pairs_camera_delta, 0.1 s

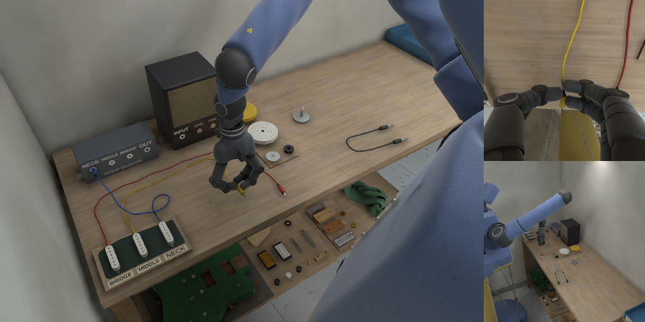R -12 71 1007, 6 78 62, 87 -34 35, 1, tips 0 -14 159, 15 6 160, -15 12 160. Base. Camera 821, 0 -70 -71

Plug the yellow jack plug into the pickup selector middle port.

position x=-38 y=-13 z=-17 rotation rx=+0.0 ry=+13.0 rz=+13.1 grip=-1 thumb thumb_x=+0 thumb_y=+4 thumb_z=-2 index index_x=+0 index_y=-1 index_z=+0 middle middle_x=+0 middle_y=-3 middle_z=-1 | base forward=+0 left=+0 turn_left=+0.0
